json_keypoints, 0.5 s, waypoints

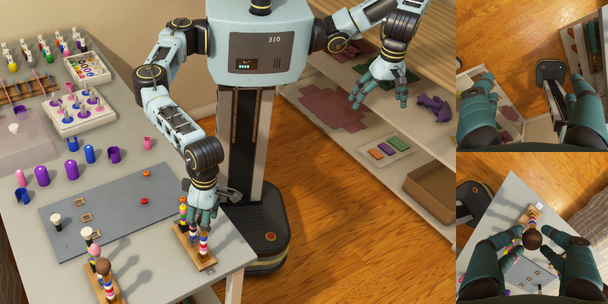R 613 -202 183, 0 0 -100, 92 -40 0, 27, tips 19 -21 130, 19 22 131, -19 21 131, -19 -21 131. L 385 277 361, 0 0 -100, 0 -100 0, 112, tips 19 66 131, 19 -66 131, -19 -66 131, -19 66 131. Base. Camera 1333 -246 1076, -73 10 -68, 10 99 4
{"right": {"points": [613.2, -202.1, 303.3, 591.1, -193.0, 183.4, 634.2, -211.6, 183.2], "thumb": [19.1, -21.2, 130.5], "index": [18.6, 21.8, 131.1], "middle": [-18.6, 21.1, 130.6], "ring": [-18.6, -21.4, 131.2]}, "left": {"points": [385.6, 277.5, 481.0, 385.5, 211.5, 361.0, 385.3, 343.2, 360.9], "thumb": [18.6, 66.1, 131.0], "index": [18.6, -66.1, 131.0], "middle": [-18.6, -66.1, 131.0], "ring": [-18.6, 66.1, 131.0]}, "base": [0.0, 0.0, 0.000]}

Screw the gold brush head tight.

{"right": {"points": [612.9, -201.7, 303.3, 596.6, -219.2, 183.4, 629.2, -185.4, 183.3], "thumb": [19.1, -21.4, 130.5], "index": [18.6, 22.3, 131.0], "middle": [-18.6, 21.5, 130.4], "ring": [-18.6, -21.3, 131.3]}, "left": {"points": [385.6, 277.2, 481.1, 385.6, 211.3, 361.1, 385.4, 343.0, 361.0]}, "base": [0.0, -0.1, 0.000]}
